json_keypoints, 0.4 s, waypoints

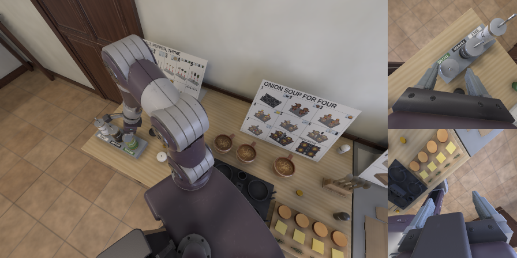R 238 -332 1174, 0 -1 -100, 0 -100 1, 94. L -65 535 1012, -39 17 -91, 38 93 1, 64. Base. Head 55 60. Camera -23 56 1688, 29 41 -87, 82 -57 0
{"right": {"points": [237.7, -330.5, 1293.9, 238.0, -274.8, 1173.2, 238.0, -388.8, 1174.5]}, "left": {"points": [-18.6, 514.5, 1121.1, -49.2, 573.8, 1012.8, -81.1, 495.9, 1011.9]}, "base": [0.0, 0.0, 0.000], "head": [0.961, 1.047]}

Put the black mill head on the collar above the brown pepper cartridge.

{"right": {"points": [239.1, -330.4, 1293.7, 239.1, -274.6, 1173.1, 239.2, -388.6, 1174.3]}, "left": {"points": [80.8, 527.5, 1083.0, 52.0, 589.2, 974.2, 17.5, 505.0, 973.7]}, "base": [0.0, -0.1, 0.000], "head": [0.959, 1.046]}
